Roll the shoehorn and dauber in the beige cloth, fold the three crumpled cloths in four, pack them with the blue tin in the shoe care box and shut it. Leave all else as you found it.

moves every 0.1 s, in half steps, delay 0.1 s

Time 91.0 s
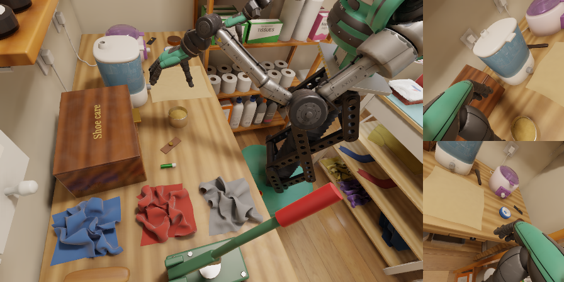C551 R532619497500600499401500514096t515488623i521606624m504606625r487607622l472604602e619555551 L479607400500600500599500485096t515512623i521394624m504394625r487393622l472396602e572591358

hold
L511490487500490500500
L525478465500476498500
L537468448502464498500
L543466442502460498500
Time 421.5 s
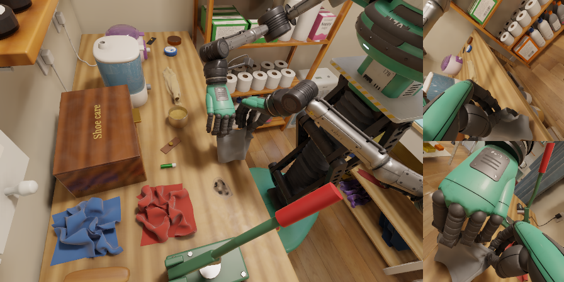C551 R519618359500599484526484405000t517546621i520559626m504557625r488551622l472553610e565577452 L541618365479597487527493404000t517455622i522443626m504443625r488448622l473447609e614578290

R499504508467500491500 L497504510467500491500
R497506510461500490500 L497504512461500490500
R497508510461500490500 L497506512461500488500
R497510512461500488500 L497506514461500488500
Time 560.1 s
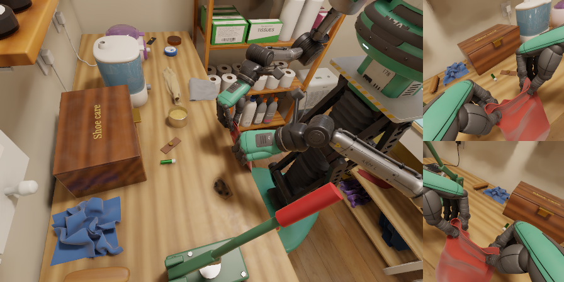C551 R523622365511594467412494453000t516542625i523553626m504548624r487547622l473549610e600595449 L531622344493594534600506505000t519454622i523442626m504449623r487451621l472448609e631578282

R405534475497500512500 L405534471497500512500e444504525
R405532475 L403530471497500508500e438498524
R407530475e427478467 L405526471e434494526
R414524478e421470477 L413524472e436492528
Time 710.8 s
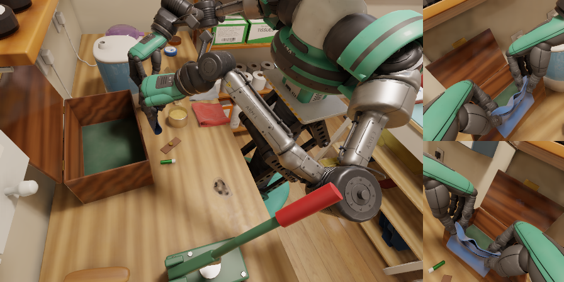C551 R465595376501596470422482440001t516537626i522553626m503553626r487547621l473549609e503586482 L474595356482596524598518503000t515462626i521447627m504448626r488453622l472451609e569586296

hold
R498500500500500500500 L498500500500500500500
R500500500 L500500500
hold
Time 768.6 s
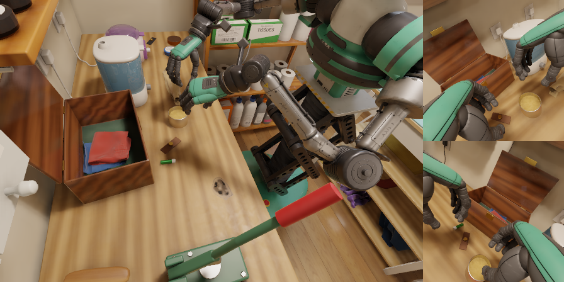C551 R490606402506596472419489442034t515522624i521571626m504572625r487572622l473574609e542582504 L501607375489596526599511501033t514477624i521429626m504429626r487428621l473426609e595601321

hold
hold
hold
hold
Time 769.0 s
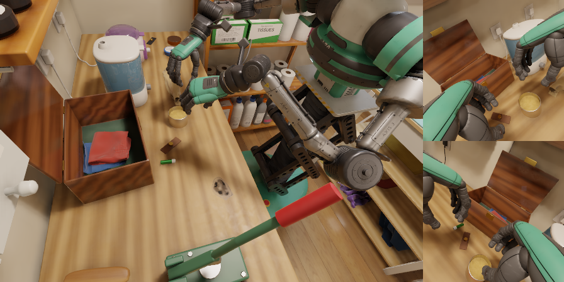C551 R490607402506596473419489442034t515522624i521571626m504572625r487572622l473574609e542582504 L500607375489596526599511501033t514477624i521429626m504429626r487428621l473426609e595601321

R502500500 L502500500
Re502494500 Le504494502
R500502500e506488499 Le508488501
Re508482501 Le512480503
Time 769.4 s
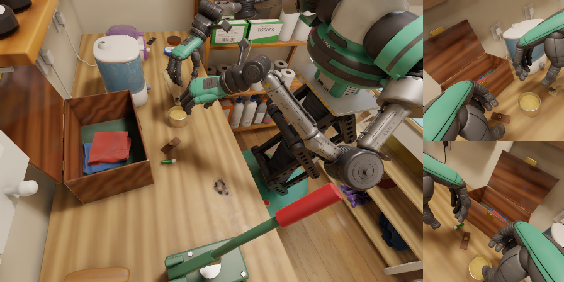C551 R490606402506596472419489443034t515522624i521571626m504572625r487572622l473574609e543581504 L500607375489596526599511501033t514477624i521429626m504429626r487428621l473426609e596600321

Re510480499 Le514478503
Re510476499 L502502502e516474504
Re512472499 L500502500e518470504
Re512470499 Le518466504
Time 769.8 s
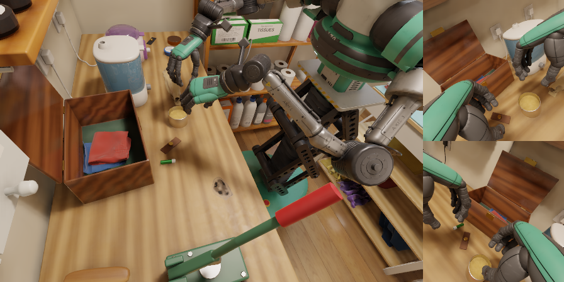C551 R490606402506596472419489442034t515522624i521571626m504572625r487572622l473574609e545576504 L501607375489596526599511501033t514477624i521429626m504429626r487428621l473426609e599595322

Re512468499 Le518466504
Re512470497 Le519466506
Re512468497 Le517466506
Re512468497 Le517464506
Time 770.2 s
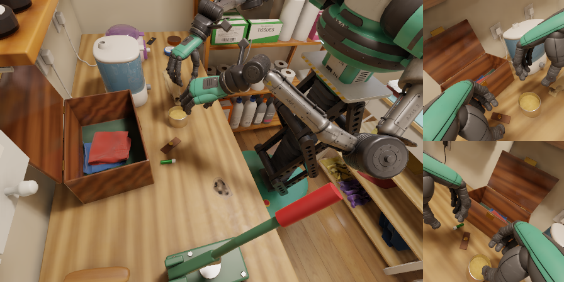C551 R490606402506596472419489443034t515522624i521571626m504572625r487572622l473574609e547570504 L501607375489596526599511501033t514477624i521429626m504429626r487428621l473426609e602588323

Re510468497 L500500500e515464507
Re510470497 Le513466507
Re508474497 Le511470505
Re506478497 Le509476505
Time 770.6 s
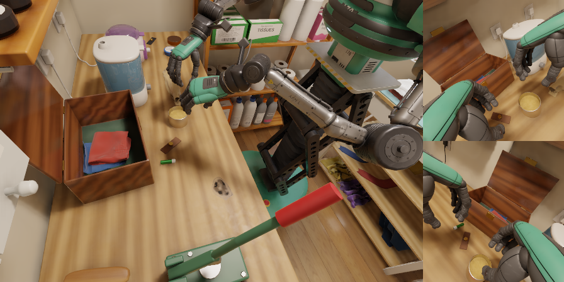C551 R490606402506596472419489443034t515522624i521571626m504572625r487572622l473574609e549563503 L501607375489596526599511501033t514477624i521429626m504429626r487428621l473426609e605581324

R502500500e506482497 L500500500e506480503
R502498500e504488498 Le504486504
Re502492498
hold
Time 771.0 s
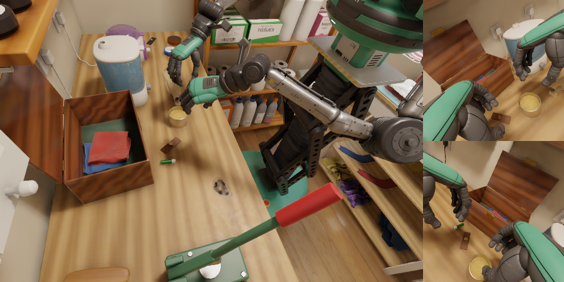C551 R490607402506596472419489443034t515522624i521571626m504572625r487572622l473574609e550561502 L500607375489596526599511501033t514477624i521429626m504429626r487428621l473426609e606578325

hold
hold
hold
hold
R509514529510510503500 L520510504494504503500t501502500i500498500m500498500r500498500l500498500
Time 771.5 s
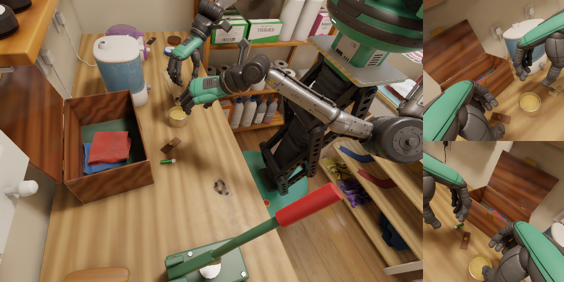C551 R490607402506596472419489443034t515522624i521571626m504572625r487572622l473574609e550561502 L500607375489596526599511501033t514477624i521429626m504429626r487428621l473426609e606578325

R519530556519520506500 L541524508486508505500t501508500i500493500m500493500r500493500l500492500
R527542574525526508500 L553536511483510508500t500508500i500492500m500492500r500492500
R527540574525528508500 L553534513483510508500
R525540574525528506500 L551534513484510506500l500498500
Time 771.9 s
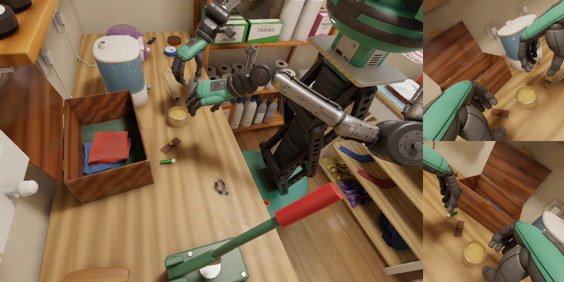C551 R493613413499599484412492453034t515522624i521571626m504572625r487572622l473574609e555562509 L508612376486597518599515495047t515484624i521422626m504422626r487421621l473419609e613580323

R523542572525526506500 L551536511486508505500
R521550568516524502500 L557546507491508509500t500507500i500494500m500494500r500494500l500494500
R522558564508522497500 L567556506497506512500t500508500i500493500m500493500r500493500l500493500
R524562562503522494500 L573562505501506514500t500506500
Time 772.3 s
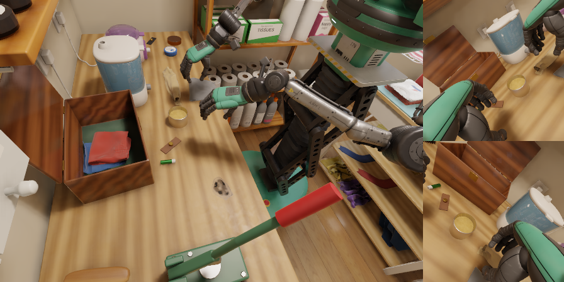C551 R497623428495600498405495469034t515522624i521571626m504572625r487572622l473574609e560563514 L519621378482598511597520488056t515488624i521418626m504418626r487417621l472414609e624581321

R524556558503522494500 L569558507501504514500
R516536539 L545538506501504510500
R504514516 L518516502
R498502500500500500500
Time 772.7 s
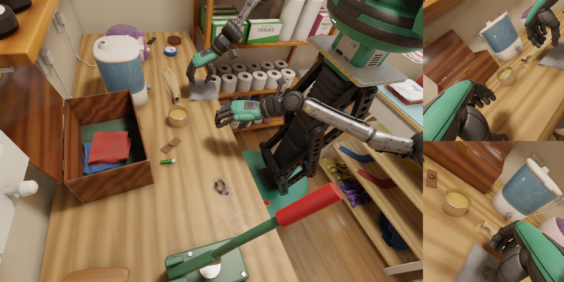C551 R502632437498600500402498480034t515522624i521571626m504572625r487572622l473574609e564564517 L530630379474596513595528486063t515492624i521414626m504414626r487413621l473411609e636582321

hold
hold
R503518506
R505536512e504502502
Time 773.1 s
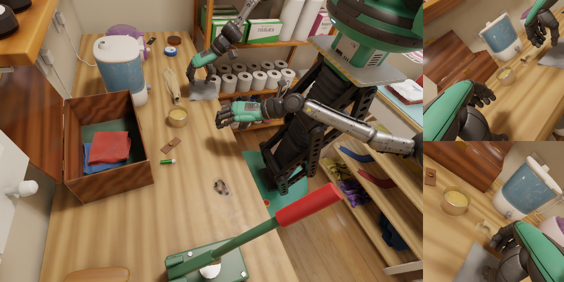C551 R501632437499600500402499480034t515522624i521571626m504572625r487572622l473574609e564564517 L530630379474596513595528486063t515492624i521414626m504414626r487413621l473411609e635582321

R507550515
R506546516
R505538510
R502526504
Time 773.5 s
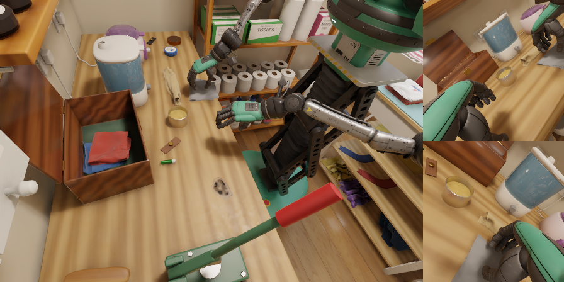C551 R502642440499600500402499480034t515522624i521571626m504572625r487572622l473574609e565566517 L530630379474596513595528486063t515492624i521414626m504414626r487413621l473411609e635582321

R502520500
R502520500
R502520498
R500518500
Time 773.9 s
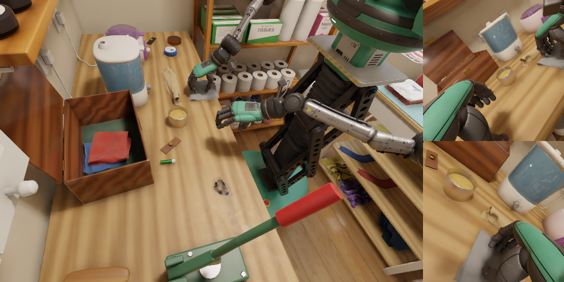C551 R502646440499600500402498480034t515522624i521571626m504572625r487572622l473574609e566568515 L530630379474596513595528486063t515492624i521414626m504414626r487413621l473411609e635582321

hold
R500504500
R502502496
R503502492
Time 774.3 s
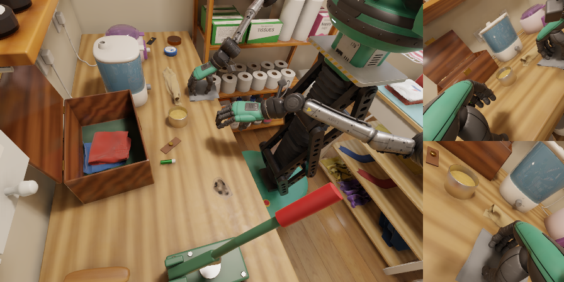C551 R502648440498600500402498480034t515522624i521571626m504571625r487572622l473574609e566568515 L530630379474596513595528486063t515492624i521414626m504414626r487413621l473411609e635582321

R505502487
R507502485t501500500m501500501 L500500498
R510500475 L503500490
R511500467500498500500 L506500481
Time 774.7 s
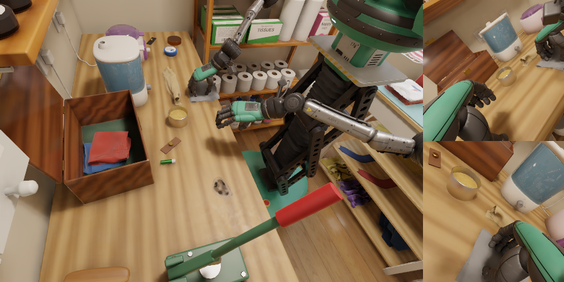C551 R503648438498600500402498480034t514523624i521571626m504571625r487572622l473574609e566570513 L530630379474596513595528486063t515492624i521414626m504414626r487413621l473411609e636582320

R512502459500496500500t502499500 L508500477500498502500
R512502459500496500500 L510498477
R514502458500496500500 L510498479
R514502460500496500500e492510477 L510500479
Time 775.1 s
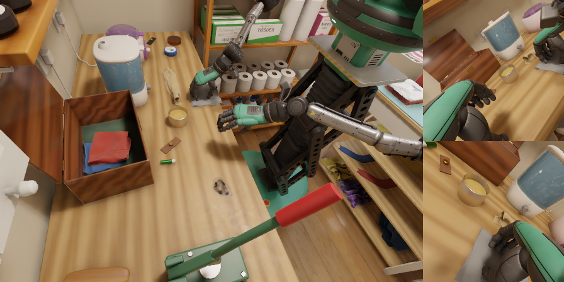C551 R506648430498600500403498478034t515522624i521571626m505571626r487572622l473574609e565573509 L532630375473595512595529486063t515492624i521414626m504414626r487413621l473411609e639580318

R514502460500496500500m499500500 L508500479
R512500461500496500500t501500501 L508500477
R512500459 L508500477
R512500459500496500500 L510500477500498502500
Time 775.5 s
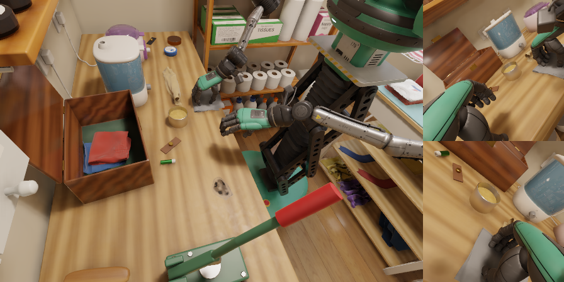C551 R508648423498600500403498475034t515522624i521571626m504571625r487572622l473574609e564575504 L533630370473596512595528486063t515492624i521414626m504414626r487413621l473411609e641577315

R514502458m500501500 L510498479
R514502458498496500500 L510500479
R512502459500496500500 L510500477
R512502459500496500500t501500500 L510500477
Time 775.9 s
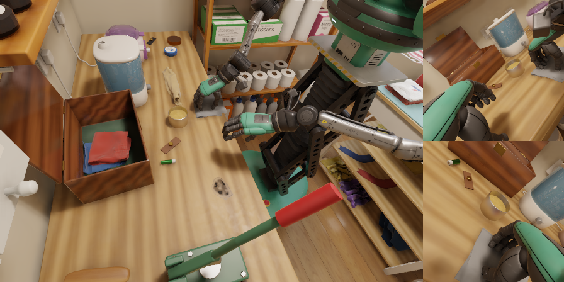C551 R511648414498600500404498473034t515522625i521571626m504571625r487572622l473574609e563578499 L535630366472595512595530487063t515492624i521414626m504414626r487413621l473411609e644574313

R514502458500496500500m501500500 L510500477
R514502460500496500500 L508500479500498502500
R514502460500496500500e491506473 L508500477
R512502461500496500500 L510500479
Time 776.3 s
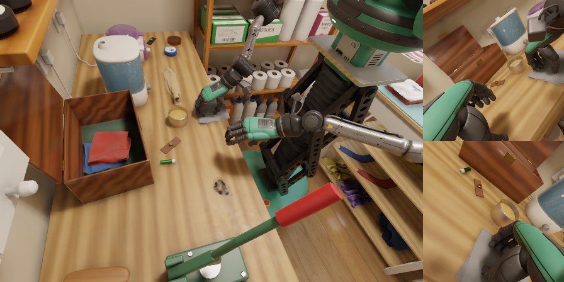C551 R513648407498600500405498470034t515523625i521571626m504571625r487572622l473574609e563580493 L537630361471595512595530488063t515492624i521414626m504414626r487413621l473411609e646572311

R512502459498496500500t501499500 L508498477
R514500458498496500500t501499499 L510500477
R512502459500496500500 L510500477e507480485
R512502459500496500500 L510500479e509480487
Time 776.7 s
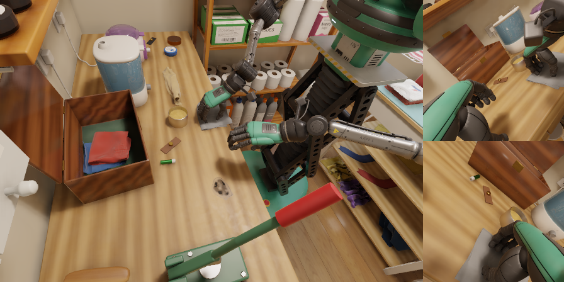C551 R516648399498600500405498467034t515522624i521571626m504571625r487572622l473574609e562581487 L539630357471595512595530488063t515492624i521414626m504414626r487413621l473411609e648568308

R512500459500496500500 L508498479500498502500e509482489
R512500463 L508498479e509484493
R508500477500498500500m499501500
R503500490
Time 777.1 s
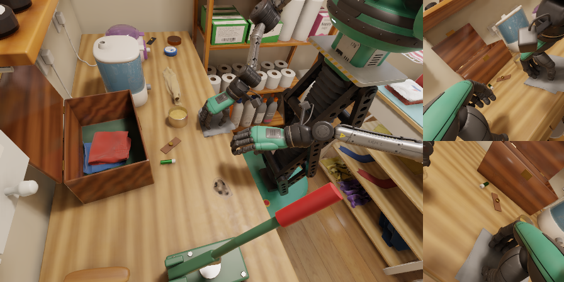C551 R518648391498600500406499465034t515522624i521571626m504571625r487572622l473574609e562582481 L541630352470595512594531489063t515492624i521414626m504414626r487413621l473411609e650565306

Rt500500501 L500500500
R500500500
hold
hold
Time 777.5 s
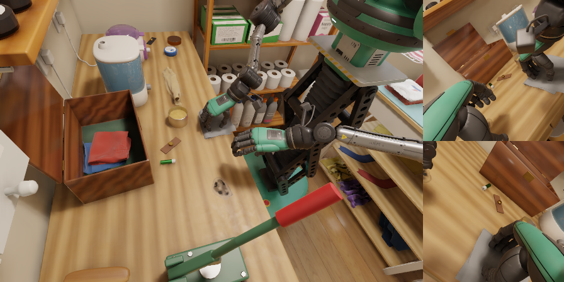C551 R518648391499600500406499465034t515522625i521571626m503572625r487572622l473574609e562582481 L541630352470595512594531489063t515492624i521414626m504414626r487413621l473411609e650565306

R508502497
R513502493m501500500
R519500490
R519500488
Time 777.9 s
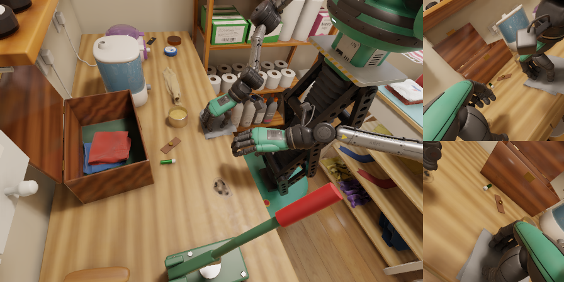C551 R520648390499600500406499465034t515523624i521571626m504572625r487572622l473574609e562583481 L541630352470595512594531489063t515492624i521414626m504414626r487413621l473411609e650565306

R519502488
R517502488
R517500490
R519500490
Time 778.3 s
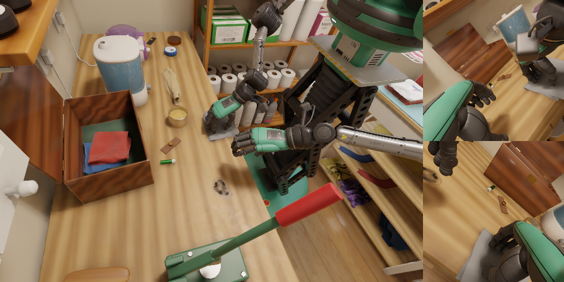C551 R524648387499600500406499465034t515523625i521571626m504572625r487572622l473574609e564584479 L541630352470595512594531489063t515492624i521414626m504414626r487413621l473411609e650565306

R519502490
R519502490
R517500490
R517500490
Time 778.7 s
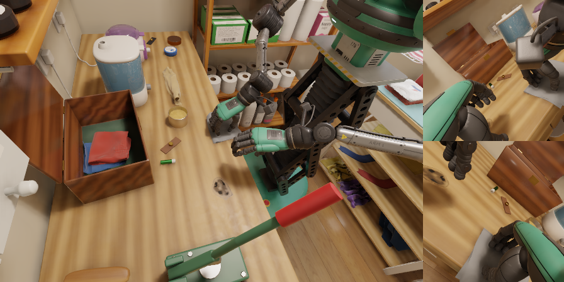C551 R527648385499600500406499465034t515523625i521571626m504572625r487572622l473574609e565585478 L541630352470595512594531489063t515492624i521414626m504414626r487413621l473411609e650565306

hold
R504500498
R500488500498498500500
R500474500498494502500t501499500
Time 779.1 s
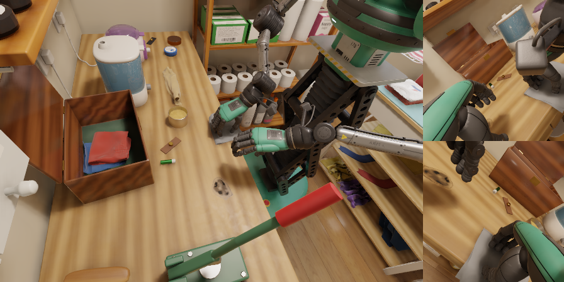C551 R529647385499600499407499465034t515522625i521571626m504572625r487572622l473574609e565585478 L541630352470595512594531489063t515492624i521414626m504414626r487413621l473411609e650565306

R500464502498492504500
R500464502500492504500
R500476500t499500500e489492507
hold
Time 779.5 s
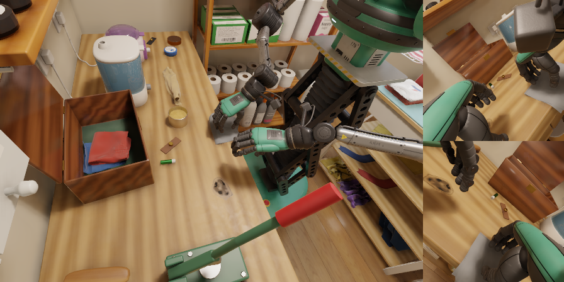C551 R529641385496600499408496460035t516522625i521571626m504572625r487572622l473574609e564583480 L541630352470595512594531489063t515492624i521414626m504414626r487413621l473411609e650565306

hold
hold
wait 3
R500490526492492505500i500501500r500501500l500501500 L499506530
R501482552485484511500t500494500i500507500m500506501r500506500l500507500 L500510560500498502500
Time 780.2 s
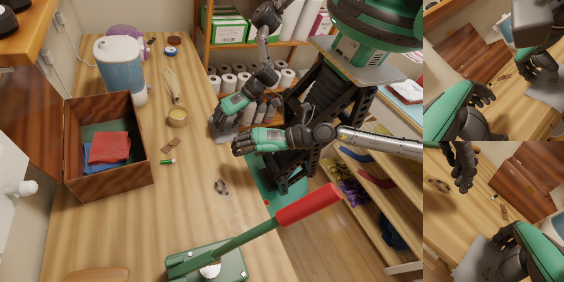C551 R529641385496600499409496460035t515522625i521571626m504572625r487572622l473574609e563583482 L541630352470595512594531489063t515492624i521414626m504414626r487413621l473411609e650566307

R501476570483480516500t500490500i500511500m500511501r500511500l500511500 L500512580
R503476570484480518500t500499500i500501500m500501500r500501500l500501500 L500512580500496504500
R508486560483482516500t500497500i500503500m500503500r500503500l500502500 L499514572
R513496549481484516500t500493500i500506500m500506500r500506500l500506500 L500518564
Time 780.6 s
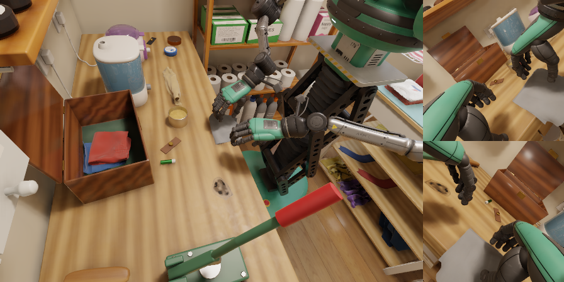C551 R529636397486598486416481449046t515516625i521578626m504578626r487578622l473580610e566578502 L541633368468594512594533491063t515492624i521414626m504414626r487413621l473411609e650578318

R516500543483484516500t500491500i500509500m500509500r500509500l500506500 L500520558500500502500
R516502541485486515500l500504500e526476558 L501518556
R511502527491492509500l500502499 L502512538500500502500
hold
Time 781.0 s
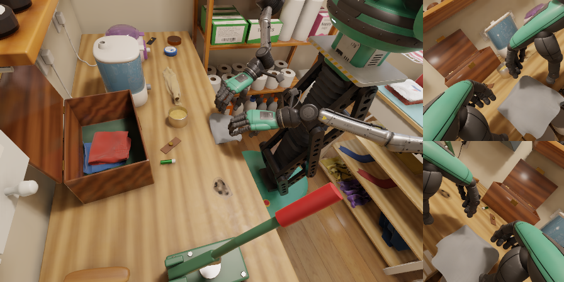C551 R531636405478594474424467444062t515508625i521586626m504586626r487586622l473587610e571574513 L541636379467594512594534491063t515492624i521414626m504414626r487413621l473411609e651585327

R500500502498500500500
R500500498l499504499
hold
hold
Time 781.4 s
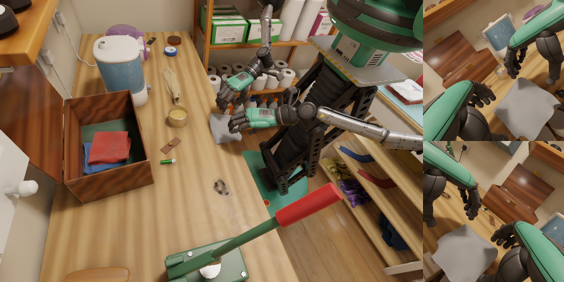C551 R532636406478594473424466444063t515508625i521586626m504586626r487587622l473587610e572574514 L541637380467594512594534491063t515492624i521414626m504414626r487413621l473411609e651585328

R514512499495500507500t500496500i500504500m500504500r500504500l500504499 L509512509501500510500t500504500i500496500m500496500r500496500l500497499
R528526495489500515500 L520526518502500518500
R540536494488500517500 L529538525502500522500l500497499
R536538495486500519500t500496500i500503500m500503500r500503500l500503499 L526536524502500524500t500503500i500498500m500498500r500498500l500498499
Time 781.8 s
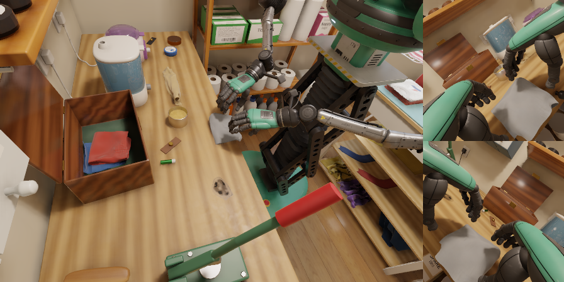C551 R534639405472591469427459446070t515505625i521589626m504589626r487590622l473591609e578578513 L542640382460591513591541492070t515495624i521410626m504410626r487410621l473409608e658587336

R522544494484500522500t500492500i500508500m500508500r500508500l499508497 L516544517503500528500t500507500i500493500m500493500r500493500l500494498
R509554491480500526500t500489500i500510500m500511500r500511500l500508497 L503554510501502532500t500511500i500489500m500489500r500490500l500492497
R493550489481500528500i500508500l499507497 L492558505501502530500r500491500l500493497
R479544486480498526500 L478548502503500530500l499494497e465512636
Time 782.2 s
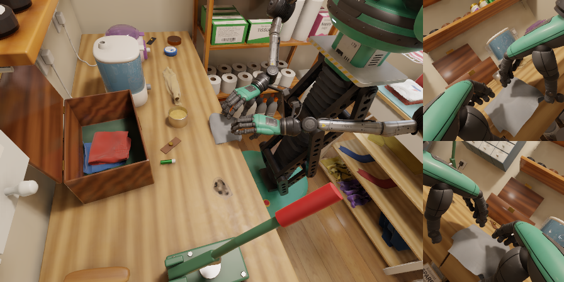C551 R538649403458581459434442452089t514495625i521599626m504599626r487600622l473598606e586585508 L544649385443581514581559492088t514505625i521401626m504402626r487401622l473403606e666590368

R466526481484498522500 L464528499504498526500e446514569
R460514478489498513500 L453514496502498518500e446516519
R464504477495500507500 L457504496501500508500e459514496
R470500483t500502501i500502500r500498500l500498501 L466498497i500501500r500501500l500497499e471512487
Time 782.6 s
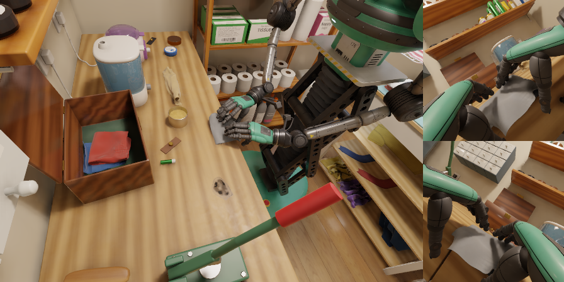C551 R531653400449571451443430458093t515493624i521601626m504601626r487602622l472600604e583587500 L537654385431571515571570493093t515507624i521399626m504399626r487399622l472399604e656593376

R485496491t501512502i499497501m500497500r500496500 L482496500t500499500r500503500l500501501e487506487
R496492498t501523503i499491502m500494500 L496492500t501491502i500504501m500502500r500505500l500505503
R502492504502500498500t501529502i499487502m500492500 L504492502500500498500t500497500i500502500r500503500l500502501
R504492504t500520501i500492501m500495500l500499501 L506492501t500496500i500505500m500505500r500505500l500504502
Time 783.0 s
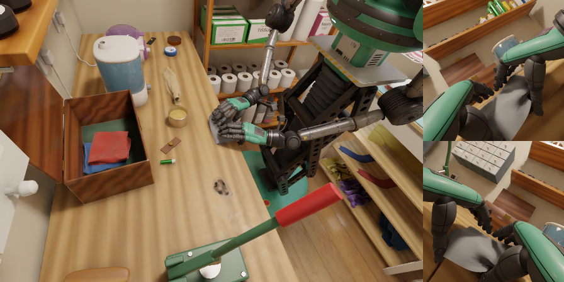C551 R528653398449571451443430458077t516504627i521594628m504597626r487598622l472599605e583588500 L534653385431571515571570493087t515503625i521401626m504400626r487402622l472401605e655594374

R500490502502500498500t499509500i500501500m500499500r500498500l500498501 L504492500500500498500t500500499i500507499r500505500l500505502
R498488500t498499499i500508499m500502500r500497500 L504494498500500496500t500497499i500503499m500505499r500505500
R498490502502500500500t498492499i501511498m500503500l500499501 L504492498t500492500i500503500m500509500r500505500
R500490504502500500500t498492498 L506492499500500498500t500496500i500505500m500505500r500505500l500504501
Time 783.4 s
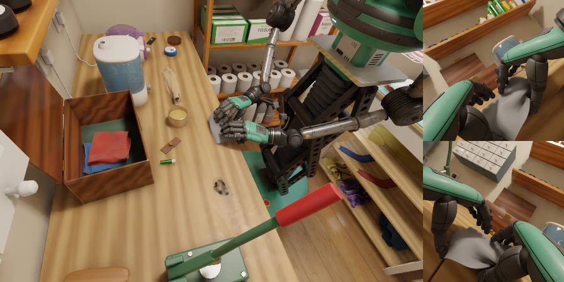C551 R529651399450572452442431457068t517510627i520591628m504595626r487596622l472597606e583587501 L535652385433572515572569493078t515500625i521407625m504405625r487408622l472407608e657593372

R504492504502500498500 L506492501500500498500t500496500m500505500r500505500l500507501
R506492503t499499499i500503499 L506492501500500498500t500496500i500505500m500506500r500505500l500507501
R506492503502500498500t499493499i500508498r500501500l500502499 L508492499500500498500t500490500i500505500m500510500r500505500l500507501
R504494504t500499499i500504498m500495500r500495500l500498501 L506492497500500496500t500490500i500506500m500506500r500505500l500505500
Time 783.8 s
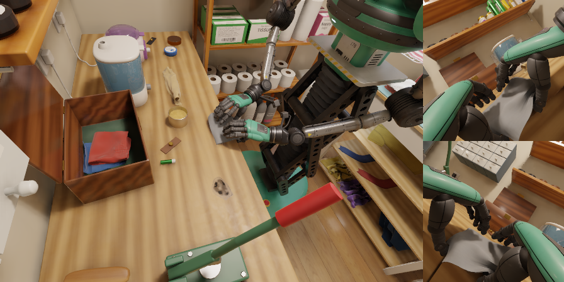C551 R530650399451573453441432456076t515504626i521593628m504596626r487595622l472596607e584586503 L536650385434573515573568493065t515494625i521413625m504414625r487414621l472414609e659593371

R504494504502500498500t500505499i500498498m500489500r500489500l500493503 L504494500t500491500m500505500r500505500l500505500
R504494504502500496500t500508499i500492499m500489500 L504494500500500496500t500497500i500505500m500505500r500505500l500504500
R502494504504500496500t500509499i500491499m500488499r500489500l500490502 L504494500500500496500t500497500i500505500m500505500r500505500l500504500
R502494502t500510500i500490500m500488500r500488500l500488500 L504494500500500496500t500497500i500505500m500505500r500505500l500504500
